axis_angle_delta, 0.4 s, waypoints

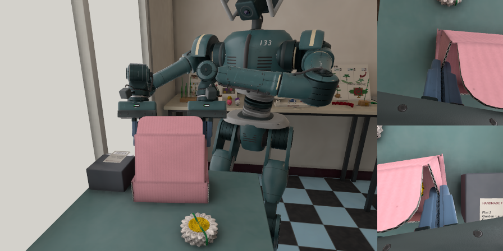R 573 -195 160, 33 17 -93, 50 -86 2, 2. L 486 -9 160, 33 13 -93, 30 -95 -3, 2. Base. Camera 1087 266 431, -83 -46 -31, -48 88 -2

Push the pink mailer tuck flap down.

right position: -1.8 -0.5 -1.8; rotation: 0.51 -0.67 -0.53 15.2; gripper: 0.0
left position: -1.5 -1.3 -1.8; rotation: 0.15 -0.83 0.53 15.0; gripper: 0.0
base: 0.0 0.0 0.0
